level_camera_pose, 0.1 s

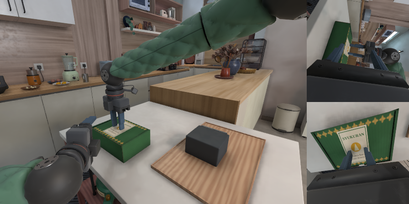R -149 272 531, 0 100 0, 77 0 -64, 36. L -200 234 410, -10 9 99, 8 -99 9, 80. Base. Camera 364, 0 31 95, 100 1 0
R463568383500600500577500436036 L450559352490509599508401509080 B500500500

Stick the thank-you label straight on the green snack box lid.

R459568378
